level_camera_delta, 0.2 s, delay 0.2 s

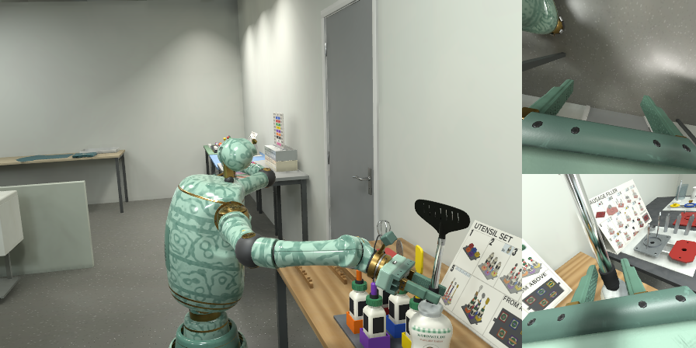R 365 446 979, 78 31 -54, -57 0 -82, 39. L -187 537 2465, 0 100 0, -17 0 98, 110. Base. Camera 1502, -1 16 99, 100 5 0

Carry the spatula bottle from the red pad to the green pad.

R501501500500500500531 L500500500 B500500500
